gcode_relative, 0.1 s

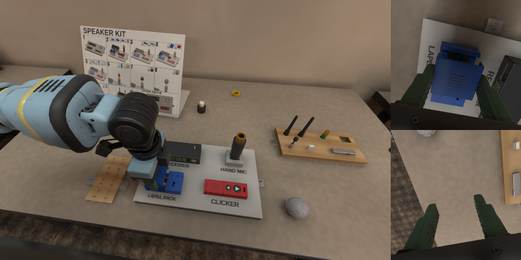R 417 -360 212, 0 0 -100, 100 0 0, 49. L 398 139 69, 1 0 -100, 100 1 1, 55. Base. Camera 208 10 480, 66 9 -75, 13 -99 0

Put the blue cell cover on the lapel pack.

T2 G91 G1 X0.0 Y-0.4 Z-1.1 A-0.8 B0.1 C0.0 S45.4
